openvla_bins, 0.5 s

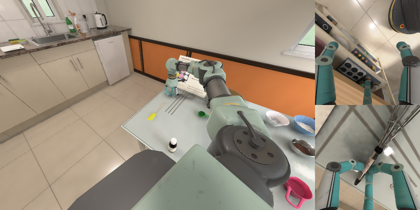R 109 -85 849, 4 72 69, -34 66 -67, 8, tips 0 -16 132, 7 8 130, -6 8 130. L -505 604 -31, 0 71 70, 77 -45 45, 142, tips 0 82 147, 71 -41 147, -71 -41 147. Base. Head -40 45. Camera 548, 0 -71 -70

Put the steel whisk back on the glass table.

128 129 128 128 128 128 33 128 118 131 135 134 131 121 134 131 128 128 128 128 128 128 255 128 128 128 128 128 128 128 128 128 128 128 128 128 128
